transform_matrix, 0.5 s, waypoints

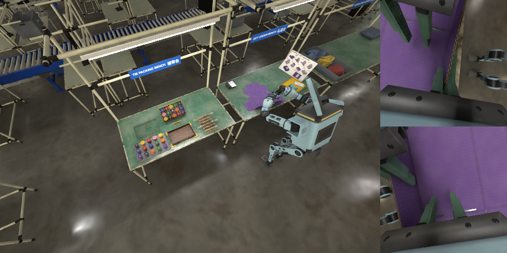R 600 -60 843, 5 34 -94, 99 -14 0, 30. L 540 9 840, -4 -38 -93, -99 13 -1, 5. Base. Camera -235 1539 2548, 48 -20 -85, -43 -90 -4
right matrix: 0.134 0.990 0.045 0.600 0.931 -0.141 0.338 -0.060 0.341 -0.003 -0.940 0.843; gripper: 0.030
left matrix: -0.126 -0.991 -0.039 0.540 -0.916 0.132 -0.378 0.009 0.380 -0.012 -0.925 0.840; gripper: 0.005
base: 0.000 0.000 0.000

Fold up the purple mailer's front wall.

right matrix: 0.129 0.991 0.039 0.564 0.932 -0.134 0.338 -0.088 0.340 -0.007 -0.940 0.903; gripper: 0.000
left matrix: -0.118 -0.992 -0.043 0.513 -0.919 0.125 -0.375 0.011 0.377 -0.005 -0.926 0.835; gripper: 0.000
